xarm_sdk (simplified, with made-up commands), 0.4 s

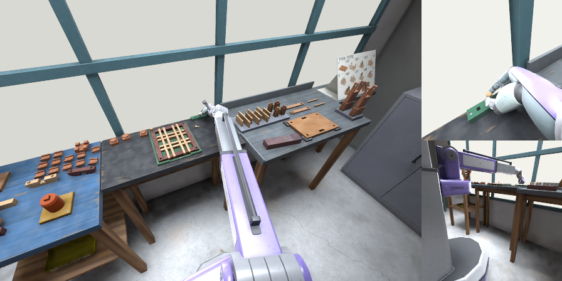R 900 -179 862, 55 54 -64, 71 -71 1, 0, tips 15 41 122, 16 67 123, 7 33 74, -8 30 68, -17 31 62. Base. Camera 32 137 1487, 67 -30 -68, -41 -91 0
arm.set_servo_cartesian([899.9, -179.3, 862.5, 179.4, -50.3, 45.5])
arm.set_gripper_position(0)
arm.move_thumb(14.7, 40.7, 122.3)
arm.move_index(15.5, 67.0, 122.5)
arm.move_middle(7.0, 33.0, 74.2)
arm.move_ring(-7.7, 30.1, 68.5)
arm.move_little(-17.3, 31.0, 61.5)
base.move(0.0, 0.0, 0.0)

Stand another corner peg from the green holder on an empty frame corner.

arm.set_servo_cartesian([899.1, -179.3, 858.2, 179.4, -50.3, 45.4])
arm.set_gripper_position(5)
arm.move_thumb(14.0, 47.8, 119.3)
arm.move_index(16.0, 62.7, 121.8)
arm.move_middle(7.0, 32.9, 76.7)
arm.move_ring(-8.0, 29.9, 66.7)
arm.move_little(-16.5, 31.4, 62.5)
base.move(0.1, 0.0, 0.0)
